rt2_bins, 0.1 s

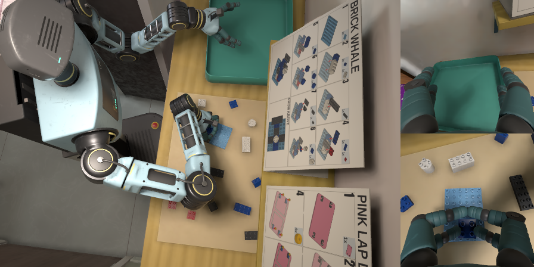R 418 -153 61, 42 -35 -84, -63 -78 0, 0, tips 19 -6 109, 19 7 109, -19 18 109, -19 -18 109. L 577 155 277, 88 -7 -47, -22 -93 -28, 112, tips 19 66 131, 19 -66 131, -19 -66 131, -19 66 131. Base. Camera 308 -390 1147, 5 22 -97, 96 -27 -1

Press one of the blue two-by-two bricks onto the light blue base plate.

0 128 129 127 128 128 129 255 128 128 128 128 128 128 128 128 128 128 128 128 128 128 128 128 128 128 0 128 128 128 128 128 128 128 128 128 128 128 128 128 128 128
